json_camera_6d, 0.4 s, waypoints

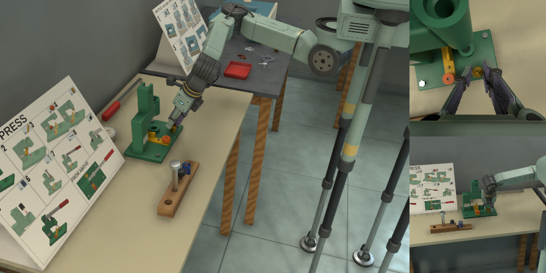R -104 -49 1350, -44 60 67, 46 -49 74, 23. Base. Camera 788, 4 -82 -57
{"arm": {"position": [-0.104, -0.049, 1.350], "rotation": [-0.772, -0.633, 0.064, 0.460, -0.486, 0.743], "gripper": 0.023}, "base": [0.000, 0.000, 0.000]}

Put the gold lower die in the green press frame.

{"arm": {"position": [-0.103, -0.048, 1.352], "rotation": [-0.773, -0.631, 0.063, 0.458, -0.487, 0.744], "gripper": 0.000}, "base": [0.000, 0.000, 0.000]}
